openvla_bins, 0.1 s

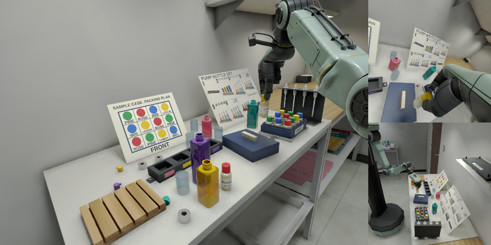R 287 -101 686, 5 94 33, 13 -34 93, 8, tips 19 37 149, 21 74 150, 9 54 76, -13 52 67. Base. Camera 378, -7 -94 -33

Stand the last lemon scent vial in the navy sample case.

141 124 141 128 128 128 0 128 128 128 128 128 128 128 128 128 128 128 128 128 128 128
